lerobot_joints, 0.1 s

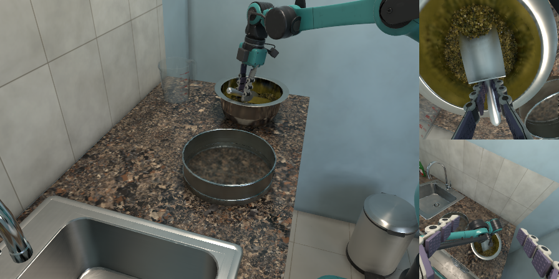R joints 37 -28 80 55 61 103, 446 -264 577, 81 28 -51, 38 -92 9, 116. L joints -38 70 108 -9 89 89, 649 -252 105, 11 11 -99, -78 63 -2, 16. Torso joints 303. Camera 462 721 599, 24 -79 -57, -95 -30 1
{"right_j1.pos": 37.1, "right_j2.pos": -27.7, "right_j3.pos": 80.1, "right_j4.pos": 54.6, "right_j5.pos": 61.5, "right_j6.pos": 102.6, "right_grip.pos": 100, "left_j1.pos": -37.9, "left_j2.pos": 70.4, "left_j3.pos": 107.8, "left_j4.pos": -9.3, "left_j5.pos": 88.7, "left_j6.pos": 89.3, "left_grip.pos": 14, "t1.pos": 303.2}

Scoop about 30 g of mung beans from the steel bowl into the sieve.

{"right_j1.pos": 37.1, "right_j2.pos": -27.7, "right_j3.pos": 80.0, "right_j4.pos": 54.6, "right_j5.pos": 61.4, "right_j6.pos": 102.6, "right_grip.pos": 100, "left_j1.pos": -33.6, "left_j2.pos": 68.1, "left_j3.pos": 106.7, "left_j4.pos": 2.0, "left_j5.pos": 88.6, "left_j6.pos": 90.1, "left_grip.pos": 0, "t1.pos": 303.3}
